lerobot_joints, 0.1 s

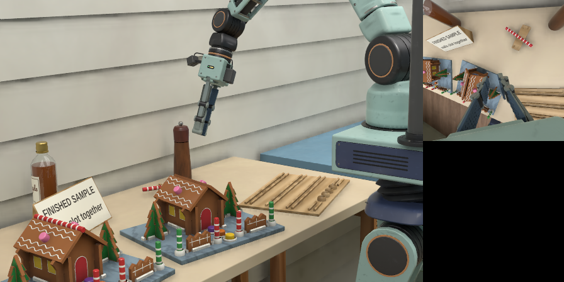R joints 20 32 21 105 15 42 -33, 535 68 215, 8 35 -93, 36 -88 -30, 26. Torso joints 450. Base. Camera -553 1362 549, 62 -76 -22, -78 -63 -3
{"j1.pos": 20.0, "j2.pos": 31.7, "j3.pos": 21.1, "j4.pos": 104.7, "j5.pos": 14.6, "j6.pos": 42.0, "j7.pos": -33.3, "grip.pos": 19, "t1.pos": 449.5, "forward.pos": 0.0, "left.pos": 0.0, "turn_left.pos": 0.0}

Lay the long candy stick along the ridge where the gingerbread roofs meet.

{"j1.pos": 14.8, "j2.pos": 38.3, "j3.pos": 18.0, "j4.pos": 92.3, "j5.pos": 7.0, "j6.pos": 46.8, "j7.pos": -33.3, "grip.pos": 19, "t1.pos": 449.5, "forward.pos": 0.0, "left.pos": 0.0, "turn_left.pos": 0.0}
